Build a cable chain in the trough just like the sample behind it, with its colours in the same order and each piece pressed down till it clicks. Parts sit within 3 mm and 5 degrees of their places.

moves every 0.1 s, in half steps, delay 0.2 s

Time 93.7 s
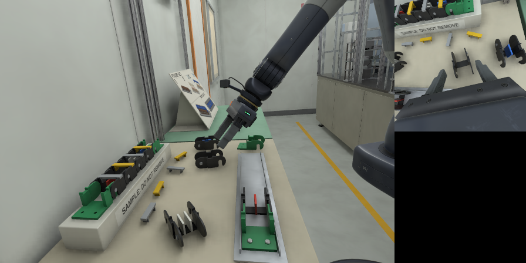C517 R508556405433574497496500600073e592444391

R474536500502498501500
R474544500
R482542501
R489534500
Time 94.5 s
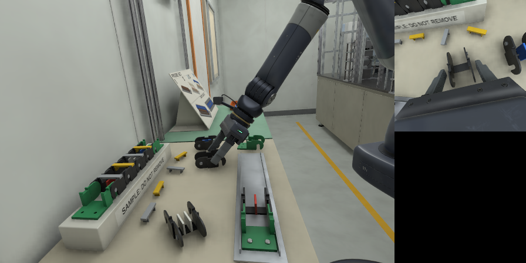C517 R502568406433574497495499600073e580452394

R502498501
R502498501500500500471
hold
hold
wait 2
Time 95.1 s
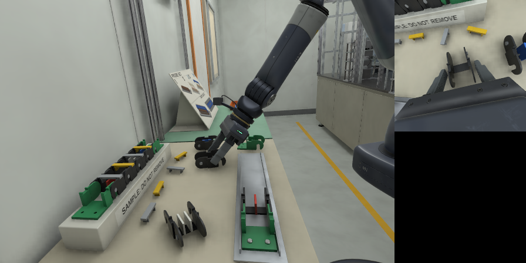C517 R502568405433574497495499600064e580452394

hold
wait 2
R502480501499504502500
R502460501499510502500
R503448497500520500500
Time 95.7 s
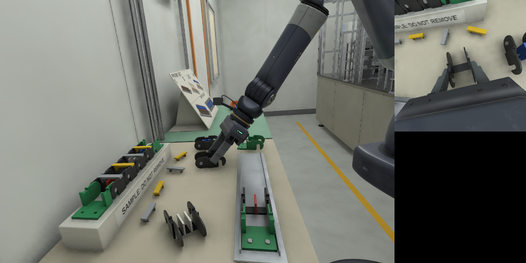C517 R502568405433574497495499600054e580452394

R503444493500530500500
R506446485500536500500
R509454478498536499500
R512464471496536498500
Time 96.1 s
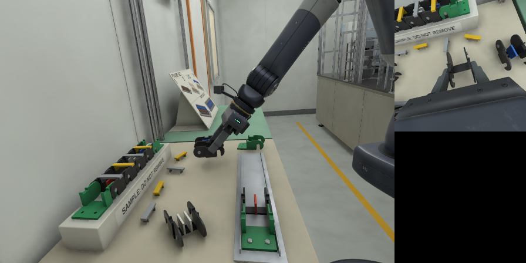C517 R503558405433574506510500600054e587446388

R515474465495536496500
R516484463495534496500
R514490461495534496500
R516496463497536497500
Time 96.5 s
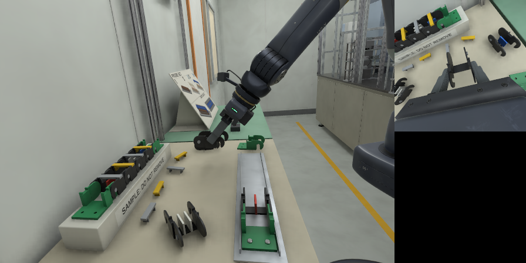C517 R505550399438575522537503593054e594442380

R516500463497536497500
R517502464495536496500
R517500466498536495500
R517500466500536496500
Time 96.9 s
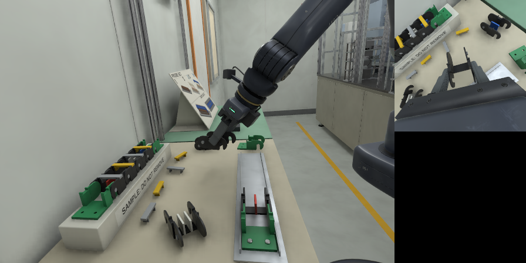C517 R508549390447577535560505580054e595442374

R514500467499536497500
R516500468499536497500
R516500468501536498500
R517500466501536498500
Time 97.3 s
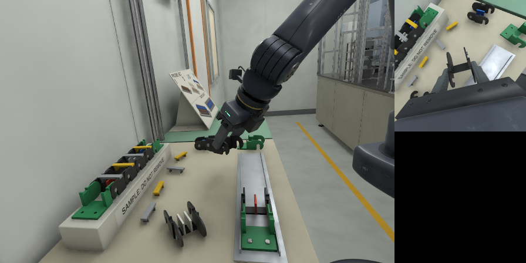C517 R511549382461580546579504561054e592444368

R517500466501536498500
R517500466503536499500
R517500466504534500500
R517500464505536498500
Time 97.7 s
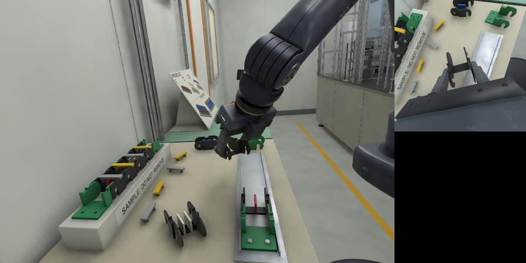C517 R514550375476580555593503537054e587447362

R520500463505536498500
R519498460505536498500
R520498457507534499500
R519500456507530499500
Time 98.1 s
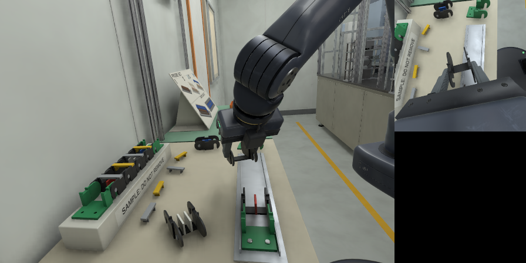C517 R518550366492578562599501511054e582452356

R517500459507528499500
R516498468505522498500
R513498475504514500500
R508498486
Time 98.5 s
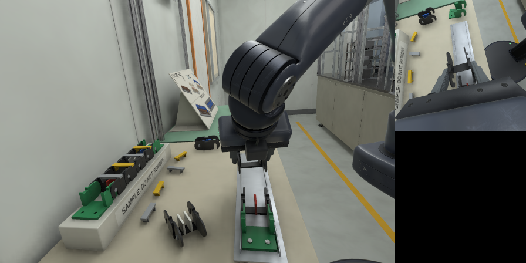C517 R521550357508575565599500487054e577457349

R503500497500502500500
R501500503
hold
hold
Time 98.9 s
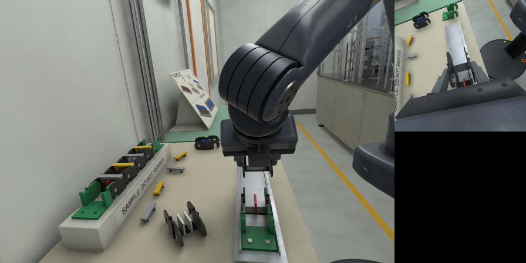C517 R523550353513574566598500480054e576459347

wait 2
R500514511
R499530519
R498536521
R497530516497500501500
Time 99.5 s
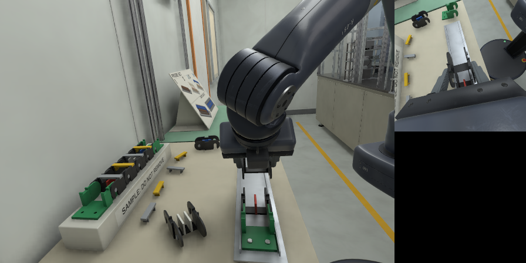C517 R523552354513574566598500480054e575460347

R500528511
R502526505
R501526503
R501530503
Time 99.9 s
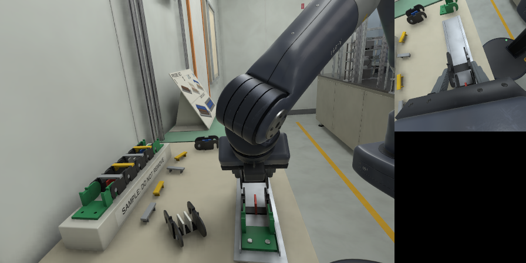C517 R522559357513575565598500480054e572462347

R501530503
R502526501
R502522501
R502518501
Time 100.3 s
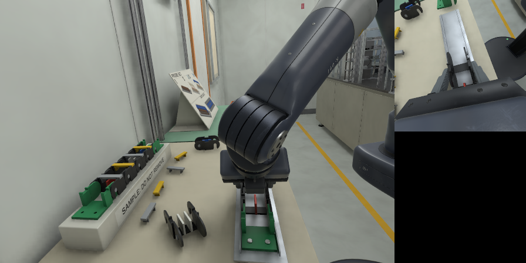C517 R522565357513575565598500480054e570465346

R502512501
R502514501
R501512503498500499500
hold
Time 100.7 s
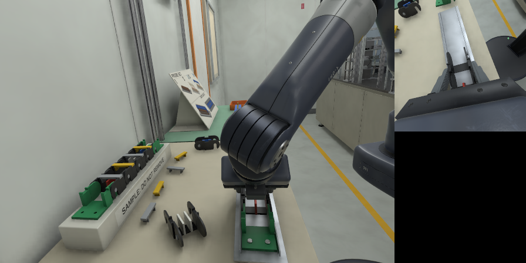C517 R522568357513574566598501480054e568467345

R499512502
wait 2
R500506500
R500500500499500497512
hold
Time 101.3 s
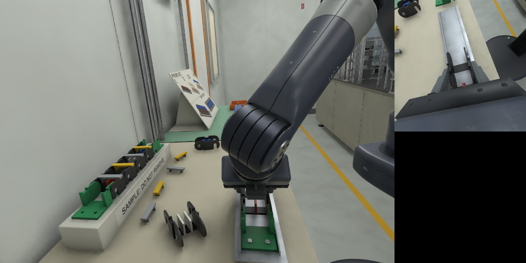C517 R522568357512575565598501480054e569467345

R501498503
hold
hold
hold
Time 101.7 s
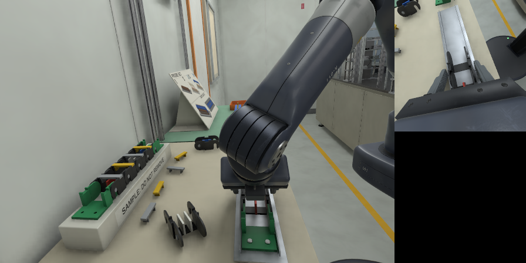C517 R522568357513575565598500480066e568467345

R491466496500496500500
R475436487500492500500
R454438476499480502500
R434458466500468500500
R429480462500462500500
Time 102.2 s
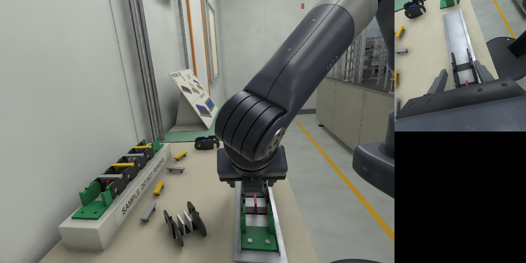C517 R520561356511575566599500483065e570465346

R431494462500460500507
R430502464500460500500
R430502464500462500500
R435502464500464500500
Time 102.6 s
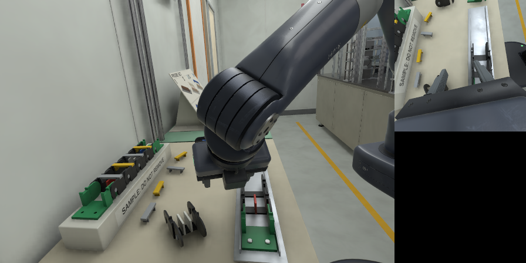C517 R505556348494575566600500509066e570467343

R439502465499468502500
R451502473499476502500
R463502480499484502500
R481500490
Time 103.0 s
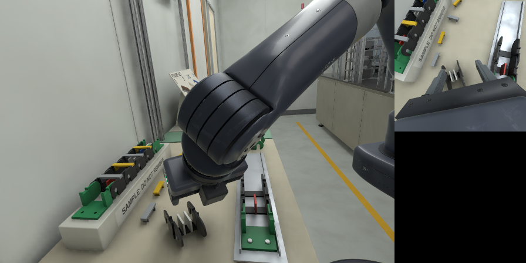C517 R490556340477574563594500534073e567472339

R494498498
hold
hold
hold
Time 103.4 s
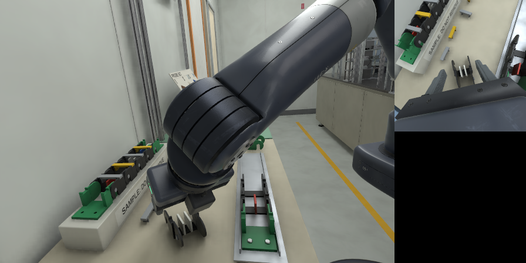C517 R485556337472574561591500541073e565475338

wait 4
R503498503
hold
hold
hold
R496516514
R492534525
R491544527498498499500
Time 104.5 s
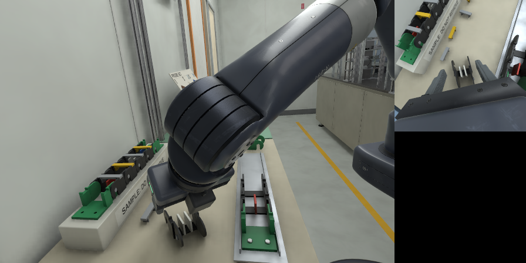C517 R485556337472574561591500541073e565475338

R494540519497498501500
R498532514
R501522509
R500510504
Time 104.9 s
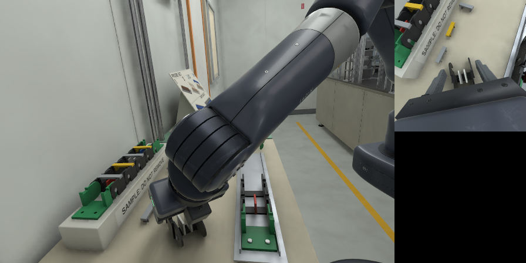C517 R483566342472575560591501541073e562478340

hold
R502498501
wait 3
R501498503500500500471
hold
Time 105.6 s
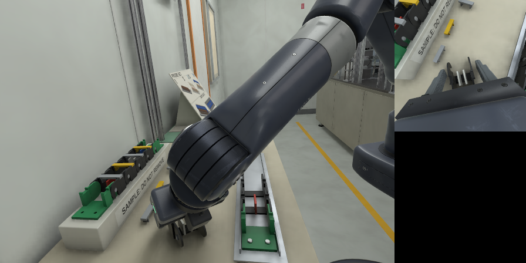C517 R482568342472575560591501542073e561479340

hold
hold
hold
R504498502
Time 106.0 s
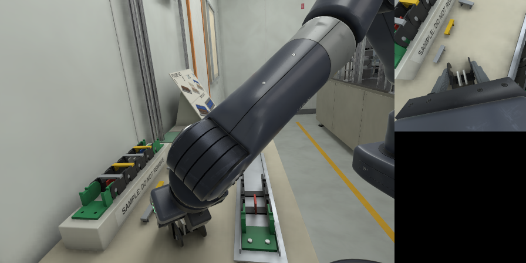C517 R482568342472575560591501542054e561479340

hold
hold
hold
R499480502501494503500
R499460502501486503500
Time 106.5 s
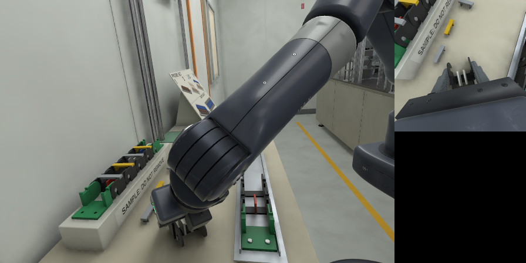C517 R483568342472575560591501542053e561479340

R501454503503476503500
R500458504505466504500
R502464505505464504500
R504466506503462503500
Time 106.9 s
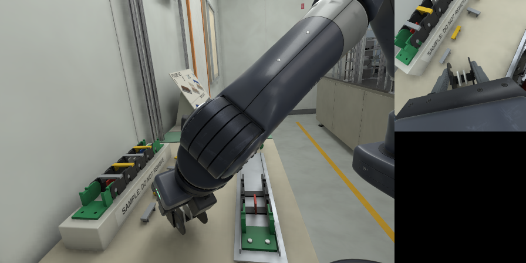C517 R482561343462573558584502553053e565473341

R507470509504462502500
R511472511504464502500
R512476512504462500500
R512480512504462500500
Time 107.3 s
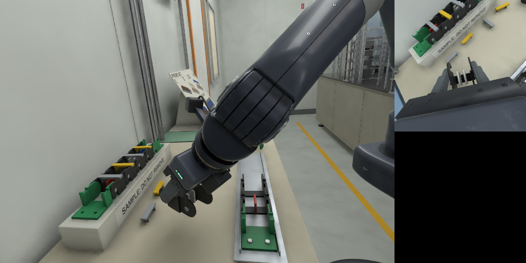C517 R483554344446570547566501575053e572463346

R515484515504462500500
R517486516504464500500
R518488514504462500500
R518490514503462497500
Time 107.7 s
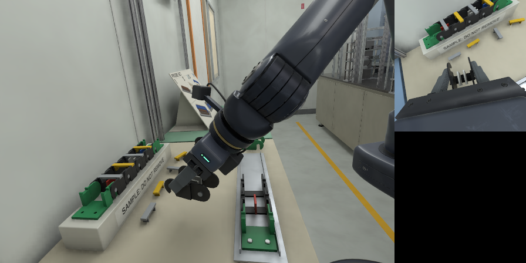C517 R486550346434568533542497591053e579455352

R520494515503462497500
R520496515503464497500
R522498516503464497500
R522498516503462497500
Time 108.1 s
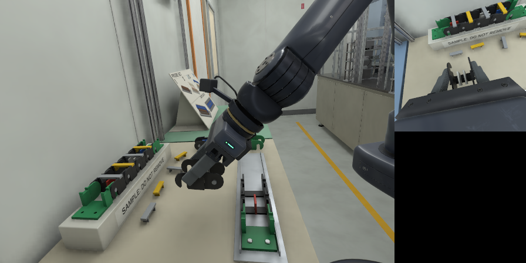C517 R490549349428568515515493599053e585449359

R523498516502462496500
R523498516501462498500
R523500516501462498500
R524500515501462498500
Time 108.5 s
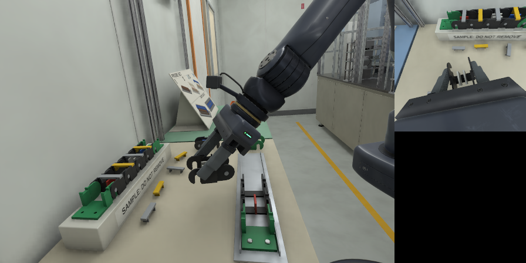C517 R495549352428570497487490599053e589445366

R524500515502462496500
R526500515500462496500
R527502518499462497500
R527500518499462497500
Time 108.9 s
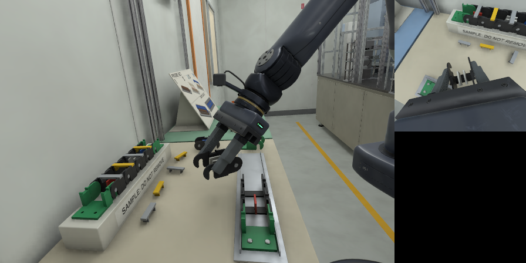C517 R500549355433571478459489591053e592443372

R530500517499462497500
R530500517499462497500
R529500519500464496500
R529500519500462496500
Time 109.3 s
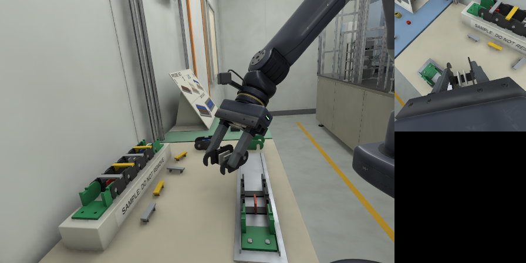C517 R506549358444572460435490575053e593443378

R531498520497462497500
R532500522497462497500
R534498523498462495500
R536500524499464493500
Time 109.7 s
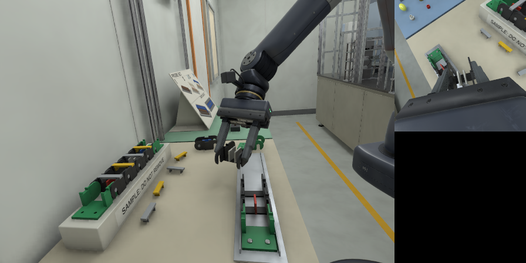C517 R513549362459574446416493554053e591444383

R536500524499466493500
R534498523496470494500
R526498520498478495500
R520500515498484495500
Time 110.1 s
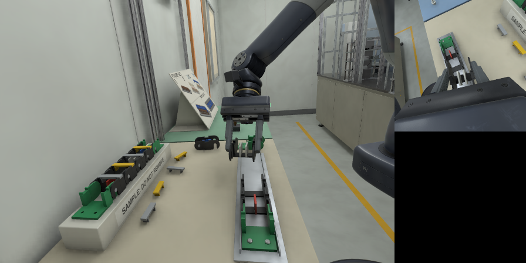C517 R520550367478575437405497530053e589446388

R512500507
R505500504500498500500
hold
hold
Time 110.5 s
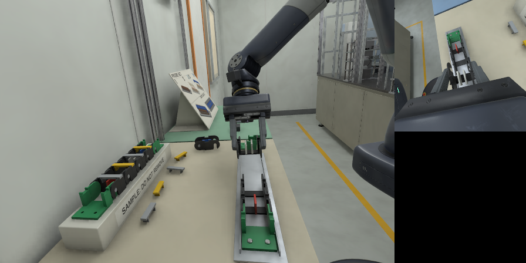C517 R524550370487574434402501520053e587447391

hold
R501498498
hold
hold
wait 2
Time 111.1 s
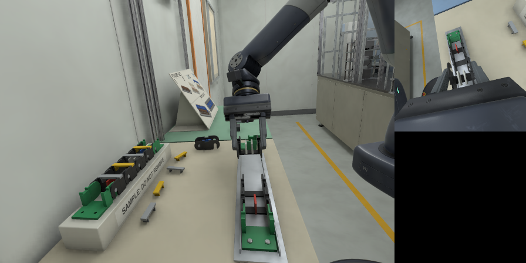C517 R524550370486574435402500521053e587447390

hold
R500500500
R499500497
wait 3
R504518495500498500500
R507536490
R505542487502498501500
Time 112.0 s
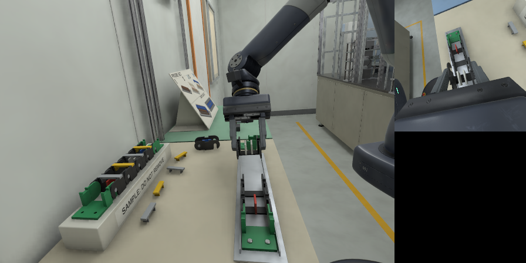C517 R523550369486574435402500521053e587447390

R505536489
R505530493
R503526499
R500528500
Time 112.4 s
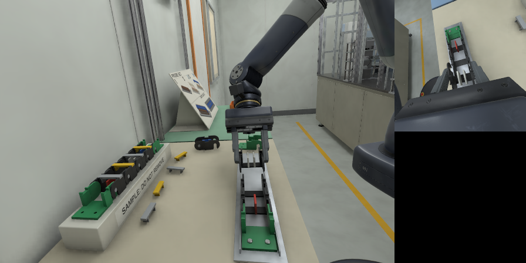C517 R524558367487575435402500519053e582450390

R500530500
R502530501
R502530501
R503524499
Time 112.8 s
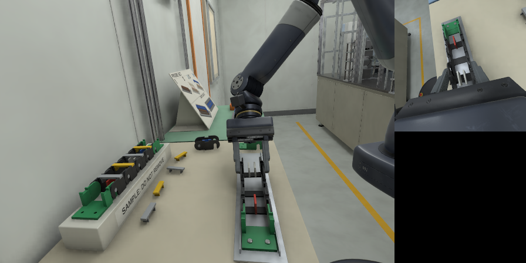C517 R524564367487575435402500519053e578453392

R503518499
R503518499
R501520498
R501520498
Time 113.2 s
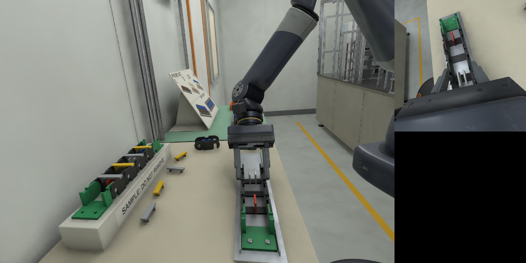C517 R524568367486574435402498519054e576455393

hold
hold
R501524498
R501528498
hold
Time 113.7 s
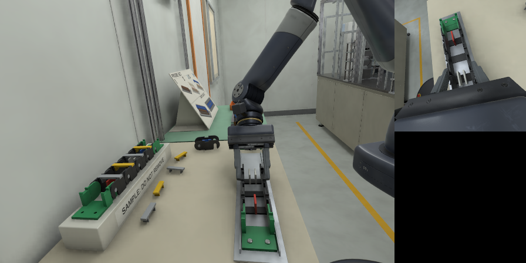C517 R524568367486574434402499519054e575455393

hold
hold
R501528498503498499500
R503532499
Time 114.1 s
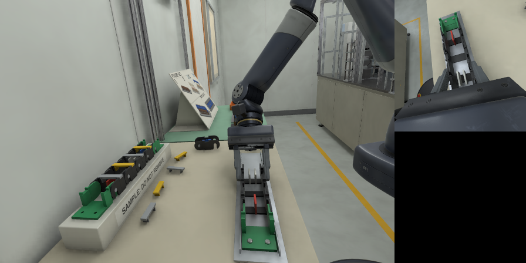C517 R524569367487574434402499519053e575455393

hold
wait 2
R501508498
R501484498
R501460498
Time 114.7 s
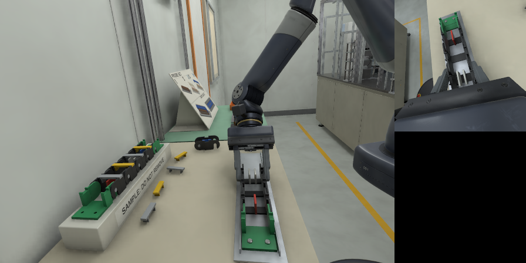C517 R524569367487574434402499519053e574456393

R500444500500500500500
R498442504
R497444507
R495450511
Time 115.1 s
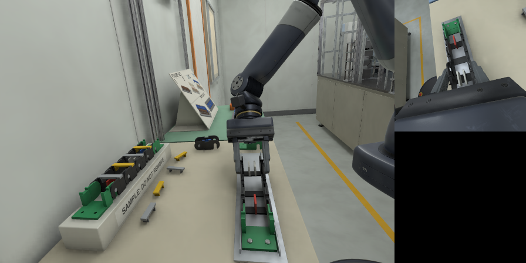C517 R524562367487575435402499519054e580452391

R495462511
R497478507
hold
hold
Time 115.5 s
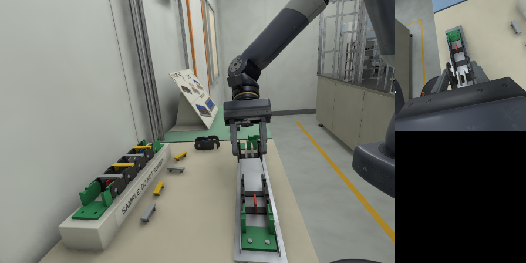C517 R523552369487575435402500519054e586448390

hold
hold
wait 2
R504518495
R508536490
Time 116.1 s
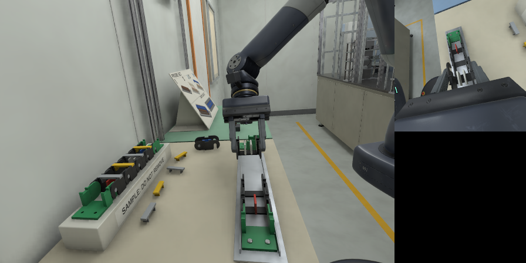C517 R523551369487575435402500519054e586447390

R508542490497502501500
R508536492
R506530496
R503526499
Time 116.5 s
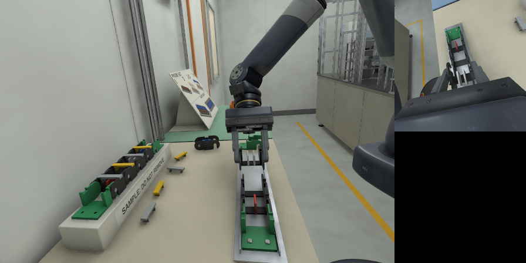C517 R524558367487574434402500519054e583450391

R502530501
R502532501
R502530501
R502528501
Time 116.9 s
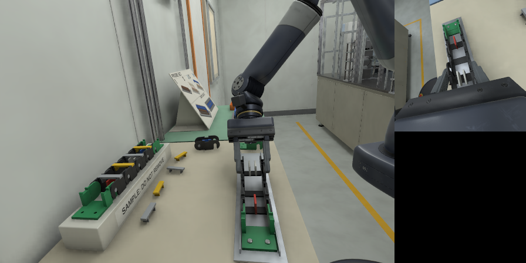C517 R525564367487574434402499519054e579452392

R502524501
R502518501
R502518501503500499500
R503520499
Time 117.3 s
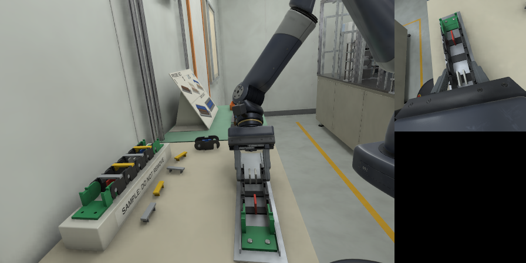C517 R524569367486573433402499519054e575456393

hold
R503520499
hold
hold
R503524499
R503528499
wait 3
R503508499
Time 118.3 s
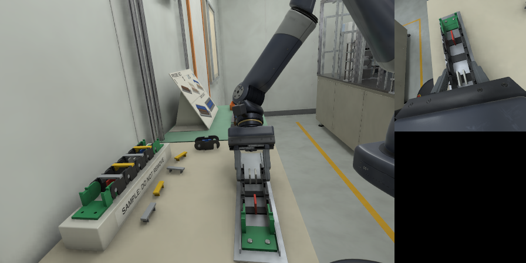C517 R524569367486573433402499519054e575456393

R501486498
R501462498
R500446500
R500442504
R496446509498500499500
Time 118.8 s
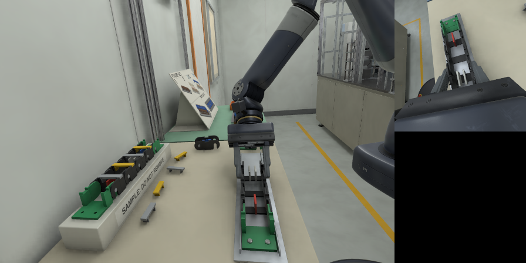C517 R524566367486574434402499519054e578453392

R495454511
R495464511
R497480507
R498492504
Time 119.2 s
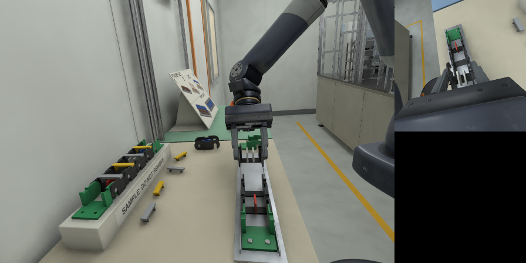C517 R524554368487574434402500520054e584449391

hold
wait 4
R504516495
R507532490
R507536488
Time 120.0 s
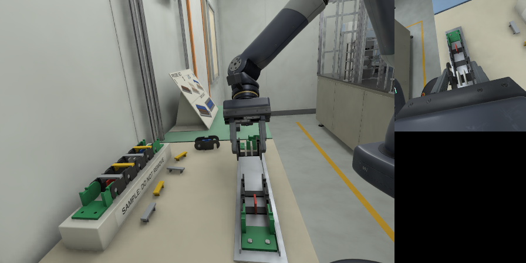C517 R523552369487574434402500519054e586448391

R508532490
R504530495
R503528499
R502528501
